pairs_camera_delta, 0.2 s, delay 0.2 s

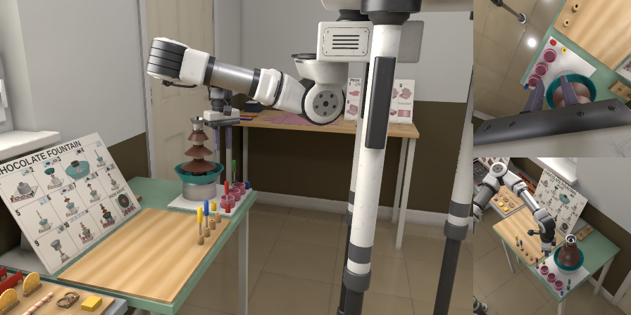R -47 -38 1288, 1 96 28, -88 14 -44, 32. Base. Camera 562, 0 -96 -29

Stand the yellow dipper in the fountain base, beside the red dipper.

position x=-21 y=+40 z=-89 rotation rx=-0.6 ry=-2.1 rz=-0.6
